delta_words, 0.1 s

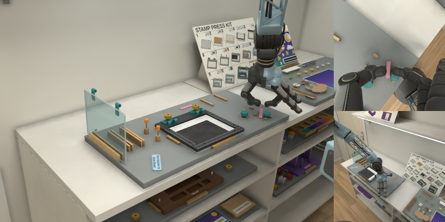R 370 534 1199, 13 97 20, 95 -7 -29, 12, tips 0 -19 158, 30 125 157, 0 17 160, -30 125 157. Base. Camera 1439, 1 43 90, 100 -3 0

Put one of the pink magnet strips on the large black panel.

R down 11 away 2 open 1i500500500m500500500r500500500 B500500500
